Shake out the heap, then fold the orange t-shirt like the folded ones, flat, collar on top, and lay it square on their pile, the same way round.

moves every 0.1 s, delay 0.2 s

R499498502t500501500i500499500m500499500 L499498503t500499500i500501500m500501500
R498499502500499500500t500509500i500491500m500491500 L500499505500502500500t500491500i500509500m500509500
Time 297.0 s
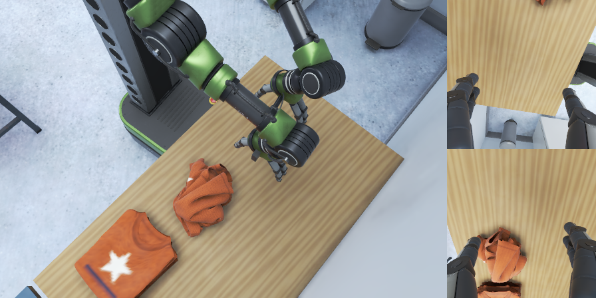C569 R523734332500600500580500440126t500425646i512574647m488574647e472648371 L538725368500600500420500560126t500575645i512426647m488426647e517636430

R496501502500497500500t500512500i500488500m500488500 L503500507500505500500t500488500i500512500m500512500
R493503501500494500500t500511499i500489499m500489499 L507503511500510500500t500489500i500511500m500511500
R491505501500491500500t500510499i500490499m500490499 L511504515500514500500t500489500i500511500m500511500
R489506501500488500500t500511500i500489500m500489500 L513505518500517500500t500489500i500511500m500511500
R488506502499487500500i500494500m500494500 L514506520500519500500t500489500i500511500m500511500
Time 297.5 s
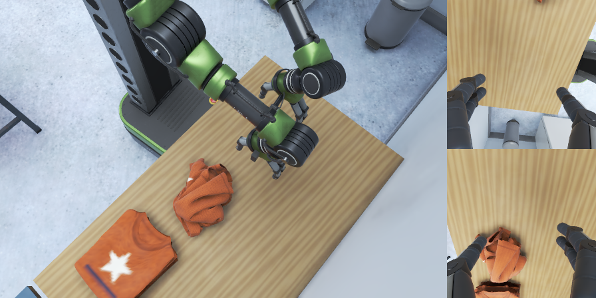C569 R522735333500600500582500443108t500437646i512562647m488562647e471648371 L539726369500600500423500564109t500564646i512438647m488438647e518635429

R487506502499487500500t500511501i500492501m500492501 L514506520500520500500t500497500i500502500m500502500
R487506502499488500500t500503500i500496500m500496500 L514506520500520500500t500484500i500512500m500512500
R487507501500488500500t500508500i500493500m500493500 L514506520500519499500t500498500i500502500m500502500
R488506501500488500500t500522497i500483499m500483499 L514506520500519499500t500484499i500513500m500513500
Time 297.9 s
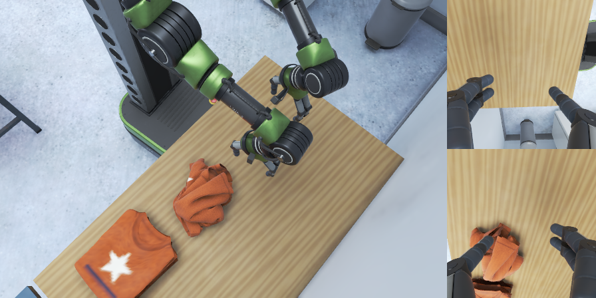C569 R519737332500600500589500455087t500448646i512552647m488552647e469652373 L544728374499600500438499578087t500552646i512449647m488449647e519636431

R487507501500487500500t500507500i500495500m500495500 L515506519500519499500t500504500i500498500m500498500
R488506501499487500500t500493500i500504500m500504500 L515506519500520500500
R487507501499487500500 L515506519500520500500t500508500
R488507501499488500500 L514507519500519500500
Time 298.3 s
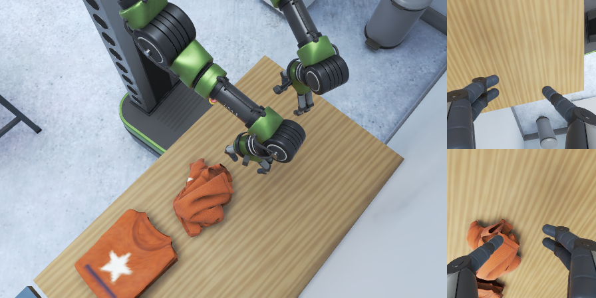C569 R515740332500600500595500468058t500464645i512539647m488539647e465655376 L549731380500600500457500590067t500541646i512457647m488457647e519640434

R489506501500489500500 L513506517500517499500
R491504501500491500500 L510505515500514499500
R493503501500494500500 L507502510500510499500
L503501507
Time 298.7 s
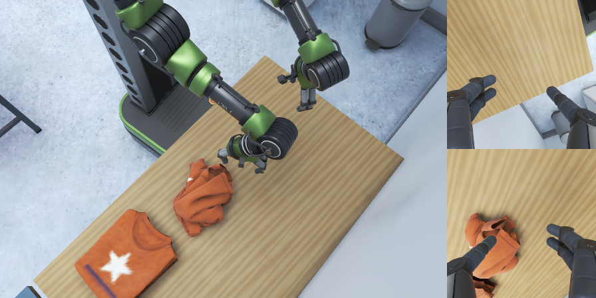C569 R511742332500600500598500482079t500451646i512547647m488547647e462658378 L554734385499600500478500598080t500549646i512452647m488452647e519644438

hold
hold
hold
hold
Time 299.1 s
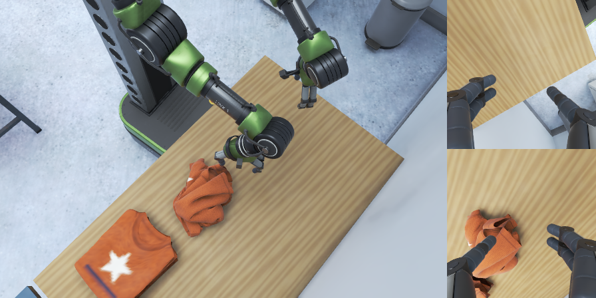C569 R509743332500600500599500487079t500451646i512548647m488548647e461659379 L556735388500600500487500599080t500549646i512452647m488452647e518646440

hold
R499498502
R499497503 L499498503
hold
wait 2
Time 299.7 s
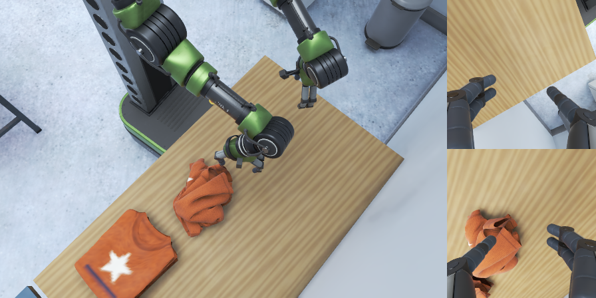C569 R509743332500600500599500487079t500451646i512548647m488548647e460659379 L556734388500600500487500599080t500549646i512452647m488452647e518646440

hold
R499499500500494500500 L500498503500505500500
R498499499500487500500 L501497505499511500500
R496500498500478500500 L502495507499519500500
R494500497499472500500 L503493509500525500500
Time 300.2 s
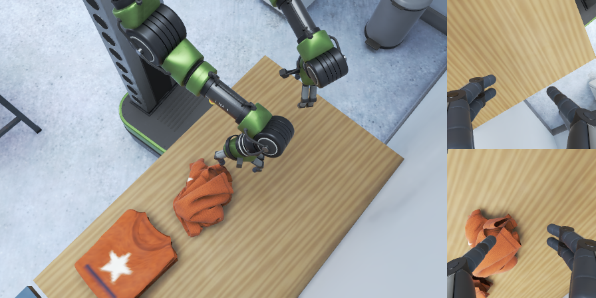C569 R509743332500600500599500490079t500451646i512548647m488548647e460659380 L556734388500600500489500599080t500549646i512452647m488452647e518647441

R493501496499468501500 L503492510500529500500
R494501495499466500500 L504491511500530500500
R494502495500465500500 L504490510500531499500
R494502496500465500500 L504488510500532499500
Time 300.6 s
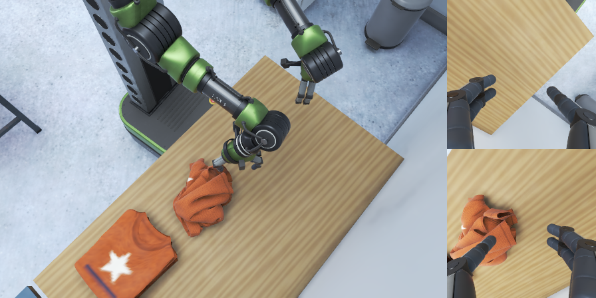C569 R507744331500600500598500522079t500451646i512548647m488548647e457662383 L557732390500600500518501598080t500549646i512452647m488452647e514653446

R493503496499465500500 L504487510500533499500
R493503496499465500500 L504486510500533499500
R493503496499465500500 L503485510500533499500
R493503495499466500500 L503485510500533499500
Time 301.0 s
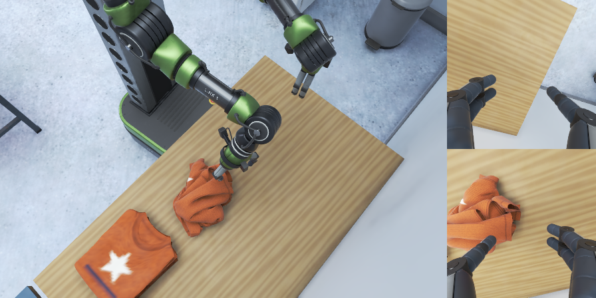C569 R506745329500600500581500559080t500451646i512548647m488548647e452666387 L559729393500600499552501585080t500549646i512452647m488452647e509659453

R493504495499466500500 L503484510501534500500
R493505495499466500500 L503484509501534500500
R493504495499465500500 L503483509500534500500
R493504496499465500500 L503483509500533499500
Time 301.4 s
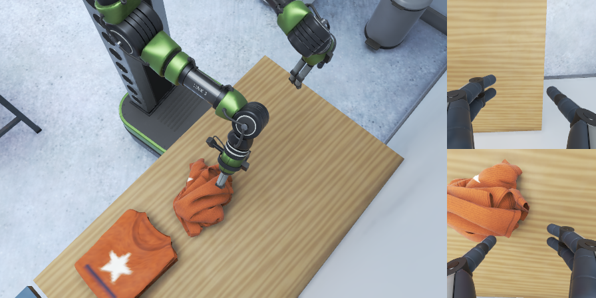C569 R504746327500600500551500586080t500451646i512548647m488548647e445669391 L560724396500600500581500559080t500549646i512452647m488452647e505665461

R493503496500465500500 L503482510500533499500
R493504496500465499500 L502481510500533499500
R492504495500466499500 L502480510500533500500
R492505495499466499500 L502478509499533500500
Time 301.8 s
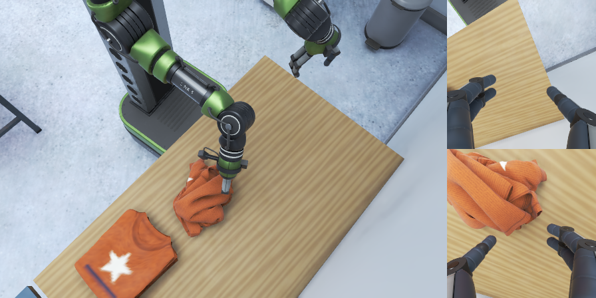C569 R502748326499600500518500598080t500451646i512548647m488548647e439671395 L561719398500600500596500529080t500549646i512452647m488452647e502668469

R493507495499467500500 L501476508499533500500
R494510496499470500500 L501473508500533499500
R495519497499478499500 L501469506500531499500
R496528499500486499500 L500468505500528500500
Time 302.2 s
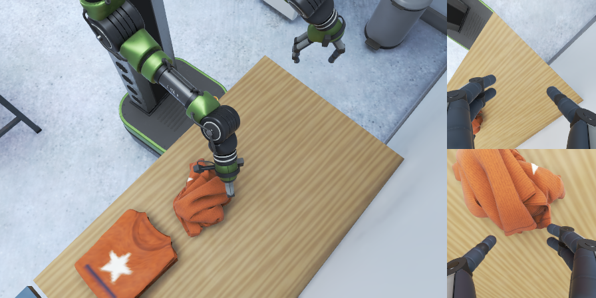C569 R499750324499600500474500597080t500451646i512548647m488548647e433673397 L562711401500600500599500486080t500549646i512452647m488452647e499671475

R497532500500493500500 L500473503500520500500
R499529501 L500480502500513500500
R500519501 L500489501
L500494501
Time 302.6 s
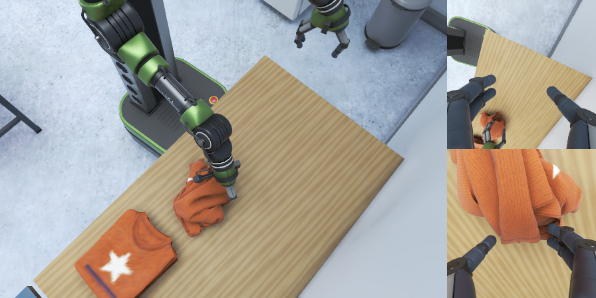C569 R498759323500600500459500591080t500451646i512548647m488548647e433673396 L562701403500600500590500457080t500549646i512452647m488452647e499671478

hold
R499500501
hold
hold
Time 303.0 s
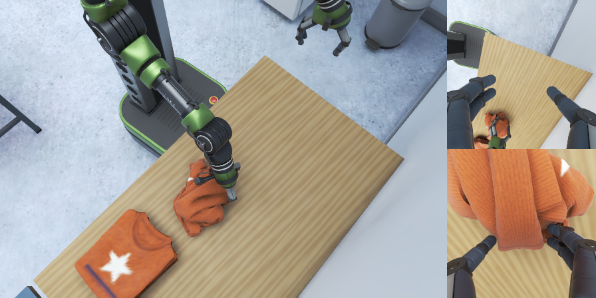C569 R498763323500600500458500591080t500451646i512548647m488548647e434672395 L562699403500600500589500454080t500549646i512452647m488452647e499671478

hold
hold
R500499500 L500500500
R500499499
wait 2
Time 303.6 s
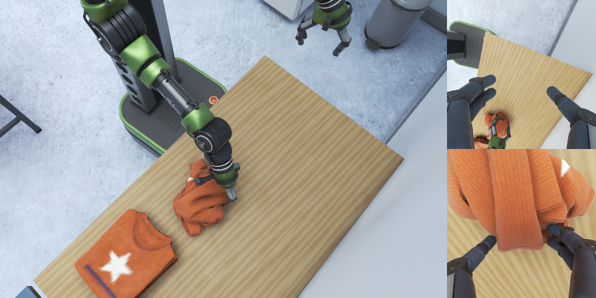C569 R498763323500600500458500591080t500451646i512548647m488548647e435672395 L562699403500600500589500454080t500549646i512452647m488452647e500671478

hold
Rt500504500i500496500m500496500
Rt500505500i500495500m500495500
hold
Rt500505500i500495500m500495500
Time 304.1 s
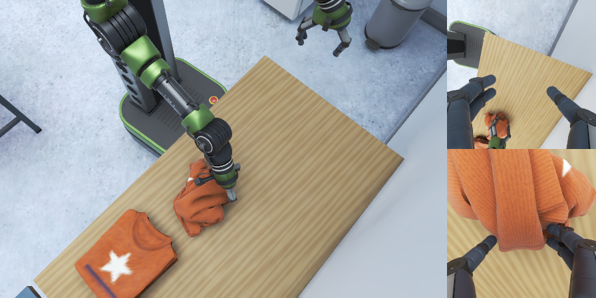C569 R498763322500600500458500591076t500453646i512546647m488546647e435672395 L563699402500600500589500454080t500549646i512452647m488452647e500671478

Rt500505500i500495500m500495500
Rt500505500i500495500m500495500
Rt500505500i500495500m500495500
Rt500505500i500495500m500495500
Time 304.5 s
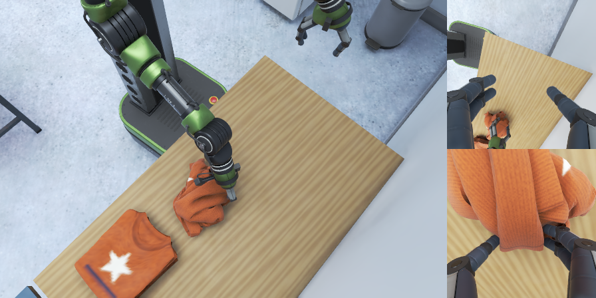C569 R498763322500600500458500591065t500459646i512540647m488540647e435672395 L563699402500600500589500454080t500549646i512452647m488452647e500671478

Rt500505500i500495500m500495500
Rt500505500i500495500m500495500
Rt500505500i500495500m500495500
Rt500505500i500495500m500495500
